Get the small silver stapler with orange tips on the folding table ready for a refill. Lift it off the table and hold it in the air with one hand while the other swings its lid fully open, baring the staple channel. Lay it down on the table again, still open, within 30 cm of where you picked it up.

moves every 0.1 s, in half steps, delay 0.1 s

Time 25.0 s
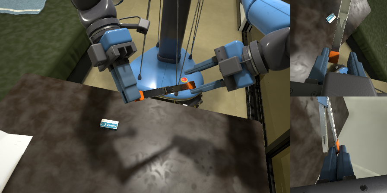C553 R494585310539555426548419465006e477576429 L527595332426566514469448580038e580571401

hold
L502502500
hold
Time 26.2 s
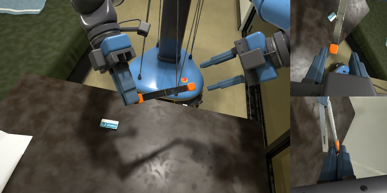C553 R493593312537562431543423453006e478577430 L537587330426566514469448580058e585566399

R490562527532518492500 L514484497
R490562529532518494500
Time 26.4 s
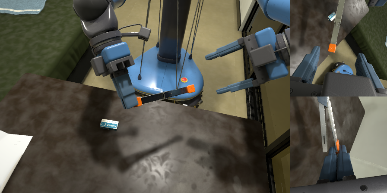C553 R492600315534569437537428441006e478577430 L539585329426566514469448580070e586565399

R490562531532518494500
R488560533530520494500 L500500502
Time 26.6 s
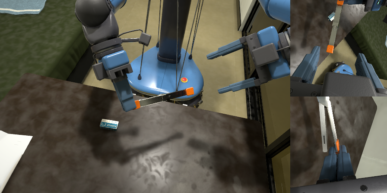C553 R491608319531577445529437428006e478578430 L539585329426566514469448580070e586564399

R488558533530522496500
R488556535530522496500
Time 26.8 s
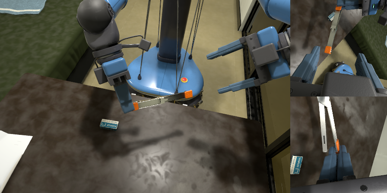C553 R490613322529581449523443421006e478578430 L539585329426566514469448580070e586565399

R487554537530522498500
R485552539530522498500
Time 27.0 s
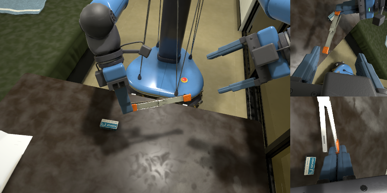C553 R488619326526586457516452414006e479579431 L539585329426566514469448580070e586565399

R487550541528524500500
R485548541528524500500
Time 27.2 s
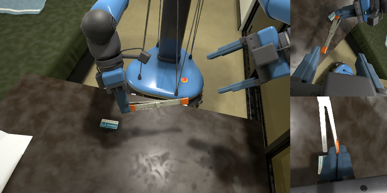C553 R486625330522591464507462408006e479579431 L539585329426566514469448580070e586565399

R487546541526524500500
R485542543526524502500
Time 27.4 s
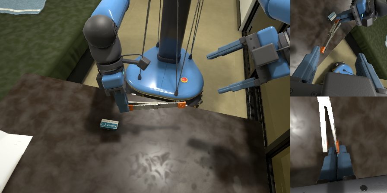C553 R485630335519594471498471404006e479580431 L539585329426566514469448580070e586565399

R485542545526524504500
R485540543526526504500
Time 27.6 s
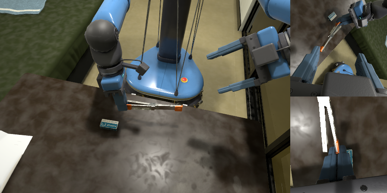C553 R483636341514597481487483402006e479580431 L539585329426566514469448580070e586565399

R487540543524524504500
R488540535518518505500
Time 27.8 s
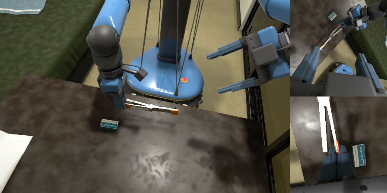C553 R482640344512598487481490402006e479581431 L539585329426566514469448580070e586565399

R492542523512512503500
R497538512506506502500
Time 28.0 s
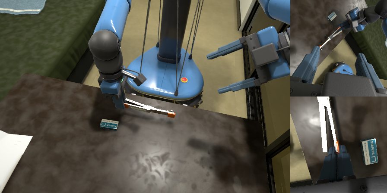C553 R481645347510599492476495403006e479580431 L539585329426566514469448580070e586565399

R500528504
R500516500
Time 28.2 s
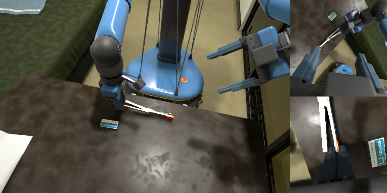C553 R481648347510599493475495403006e479580431 L539585329426566514469448580070e586565399

R498508500
hold
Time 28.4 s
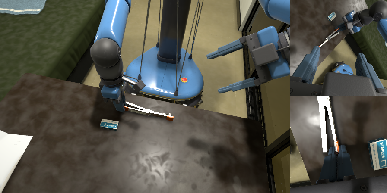C553 R481649347511599492475495403006e479579431 L539585329426566514469448580070e586565399

hold
hold
R500502502500502502510
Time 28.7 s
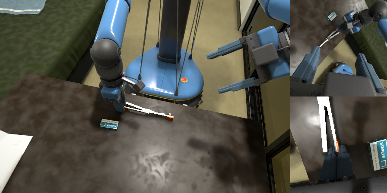C553 R481649347511599492475495403006e479579431 L539585329426566514469448580070e586565399

R500500502500502502506
R500500500
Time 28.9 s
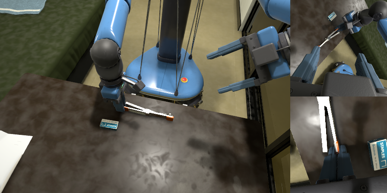C553 R481649348511599492475495403006e479580431 L539585329426566514469448580070e586565399

hold
hold
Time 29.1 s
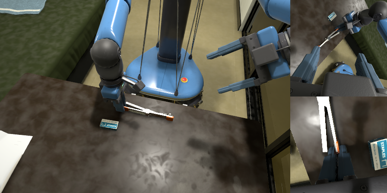C553 R481649348511599492475495403012e479580431 L539585329426566514469448580070e586565399

hold
R498496502
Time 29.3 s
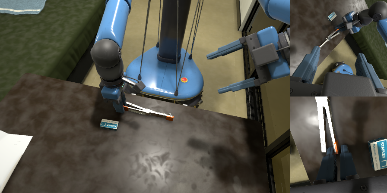C553 R481649347510599492475495403012e479580431 L539585329426566514469448580070e586565399

R498494502
R494490502
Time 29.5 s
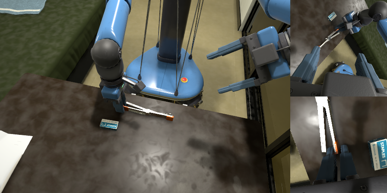C553 R480649348510599492475495403012e479580431 L539585329426566514469448580070e586565399

R490482505
R490466505500500500540
